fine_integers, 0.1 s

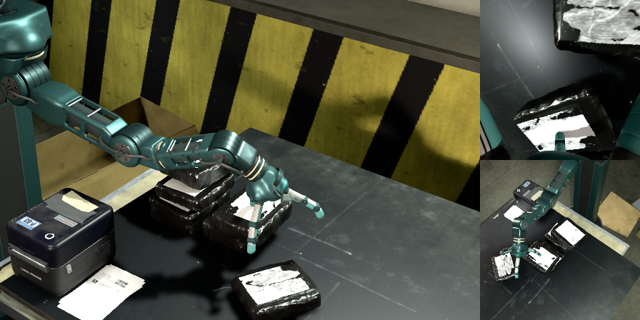R 764 153 941, 21 14 -97, -81 -53 -25, 148, tips 0 -109 135, 95 55 138, -95 55 137. Camera 1447 -1010 1909, -49 71 -51, 81 58 4
76418,15304,94072,-25617,13859,-1799,14780,0,-10853,13505,9456,5459,13775,-9470,5468,13710

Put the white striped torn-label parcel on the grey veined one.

76202,15374,95527,-25811,13720,-2541,14780,0,-10879,13557,9499,5445,13752,-8885,5128,14037
